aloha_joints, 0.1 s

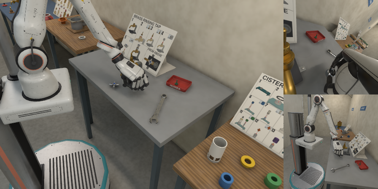R joints -11 14 140 -99 34 126, 514 -8 877, 2 -3 -100, 77 -64 3, 15, tips 24 40 154, 25 91 156, 9 62 90, -14 59 81, -31 59 73. Torso joints 561. Base. Camera 223 -875 1570, 28 73 -62, 94 -33 4
[-0.200, 0.241, 2.443, -1.734, 0.598, 2.202, 0.11, 0.024, 0.040, 0.154, 0.025, 0.091, 0.156, 0.009, 0.062, 0.090, -0.014, 0.059, 0.081, -0.031, 0.059, 0.073, 0.561, 0.000, 0.000, 0.000]

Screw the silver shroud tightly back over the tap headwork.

[-0.218, 0.110, 2.440, -1.520, 0.594, 1.924, 0.00, 0.025, 0.046, 0.152, 0.026, 0.084, 0.154, 0.009, 0.063, 0.089, -0.014, 0.061, 0.080, -0.031, 0.060, 0.072, 0.561, 0.000, 0.000, 0.000]
